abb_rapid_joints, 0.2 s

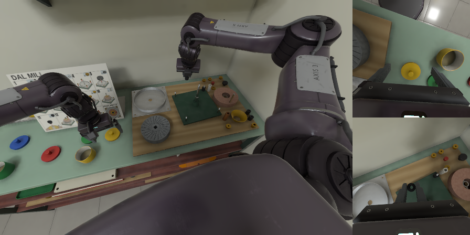R joints 112 49 -111 91 -75 -15 -20, 619 -336 1039, 43 -25 -87, -50 -86 0, 22. L joints 104 34 -112 99 -75 9 154, 489 151 940, 0 0 -100, 0 100 0, 110. Torso joints 740. Base. Head -25 54. Camera 122 -33 1441, 52 -25 -82, -43 -90 0
T_ROB_R: MoveAbsJ [111.7,49.3,-111.1,91.2,-74.9,-14.7,-20.1], vmax, fine, tool0;
T_ROB_R: g_MoveTo 21.9;
T_ROB_L: MoveAbsJ [103.9,34.5,-111.6,99.0,-74.6,9.0,153.6], vmax, fine, tool0;
T_ROB_L: g_MoveTo 110.0;
Set_torso [740.5];
Set_base [0.0,0.0,0.0];
Set_head [-25.3,54.5];

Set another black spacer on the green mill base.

T_ROB_R: MoveAbsJ [111.7,43.0,-113.0,93.2,-75.0,-14.3,-11.7], vmax, fine, tool0;
T_ROB_R: g_MoveTo 0.0;
T_ROB_L: MoveAbsJ [103.8,34.4,-111.7,98.9,-74.6,9.0,153.6], vmax, fine, tool0;
Set_base [0.0,-0.2,0.0];
